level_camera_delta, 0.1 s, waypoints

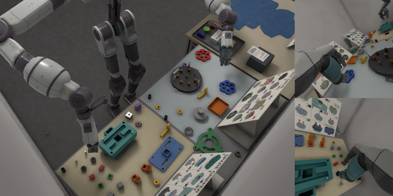R -208 1265 579, 1 100 0, 16 -1 -99, 13, tips 21 35 153, 23 81 155, 9 54 93. L 470 1279 1120, -1 88 -48, 1 48 88, 30, tips 21 -33 153, 30 -83 155, 6 -83 155. Base. Camera 2249, 2 83 56, 100 -3 0

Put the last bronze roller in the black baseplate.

R482500530500500500501t500501500i500500500m499500500 L500500501500500500501t500501500i500500500m500501499 B500500500
